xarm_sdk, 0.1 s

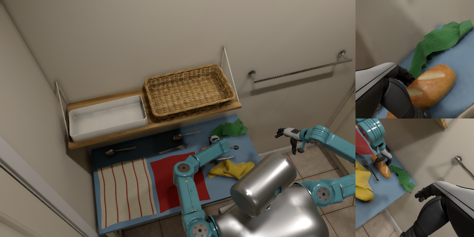R 380 -350 223, 0 0 -100, 98 18 0, 96, tips 15 -12 123, 21 106 124, 4 106 125. L 586 -71 23, 0 0 -100, -100 7 0, 61, tips 15 -9 124, 21 -85 125, 4 -85 126. Base. Camera -135 370 1386, 59 -18 -79, -33 -94 -3
right.set_servo_cartesian([379.7, -349.6, 222.7, -179.8, -0.2, 100.2])
right.set_gripper_position(850)
right.move_thumb(15.0, -12.0, 123.1)
right.move_index(21.2, 105.6, 124.3)
right.move_middle(4.0, 106.3, 125.3)
left.set_servo_cartesian([586.1, -70.6, 23.0, -179.9, -0.2, -94.1])
left.set_gripper_position(540)
left.move_thumb(15.1, -9.3, 124.3)
left.move_index(21.1, -85.2, 125.3)
left.move_middle(4.2, -85.2, 125.5)
base.move(0.0, 0.0, 0.0)

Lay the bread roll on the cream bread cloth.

left.set_servo_cartesian([586.1, -70.6, 26.0, -179.9, -0.2, -94.1])
left.set_gripper_position(398)
left.move_thumb(15.8, -16.2, 124.2)
left.move_index(21.0, -80.2, 125.2)
left.move_middle(4.2, -83.1, 125.3)
